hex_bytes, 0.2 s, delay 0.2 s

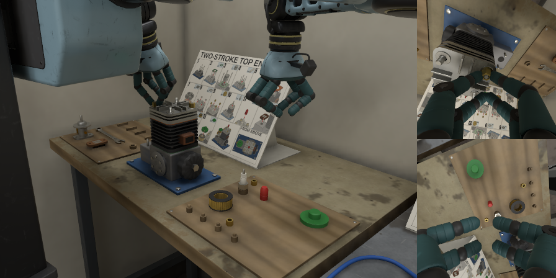R 143 217 722, 0 100 1, -93 0 -38, 14, tips 19 -15 109, 19 15 109, -19 15 109, -19 -15 109. L -123 217 901, 15 95 27, -88 0 47, 7, tips 18 11 131, 19 -12 131, -19 -5 130, -19 5 130. Base. Camera 412, 0 34 94, 100 0 0

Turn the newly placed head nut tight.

800800800800800800DF18008008008008008008008008008008008007FF7FB7FF80E80D803FFF800800800800800800800800800800800800800800800
